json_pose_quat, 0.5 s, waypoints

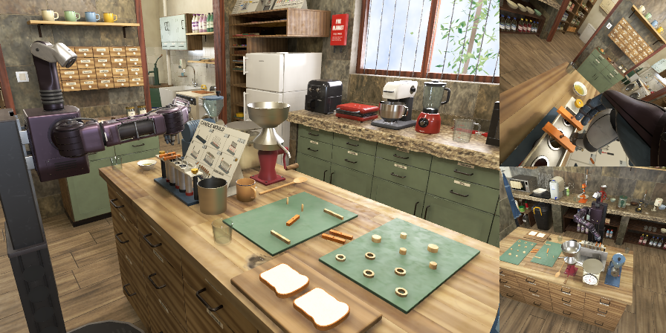R 503 132 1121, 0 0 -100, -5 100 0, 20, tips 13 23 105, 20 56 106, 6 55 106, -8 34 56, -18 32 50. Base. Camera -87 -1324 1537, 54 77 -33, 82 -58 -1
{"arm": {"position": [0.503, 0.132, 1.121], "rotation": [0.001, 0.024, -1.000, -0.001], "gripper": 0.020, "thumb": [0.013, 0.023, 0.105], "index": [0.020, 0.056, 0.106], "middle": [0.006, 0.055, 0.106], "ring": [-0.008, 0.034, 0.056], "little": [-0.018, 0.032, 0.050]}, "base": [0.000, 0.000, 0.000]}

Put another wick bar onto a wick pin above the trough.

{"arm": {"position": [0.502, 0.133, 1.121], "rotation": [0.001, 0.024, -1.000, 0.001], "middle": [0.005, 0.056, 0.106], "ring": [-0.008, 0.034, 0.055]}, "base": [-0.003, -0.068, 0.109]}
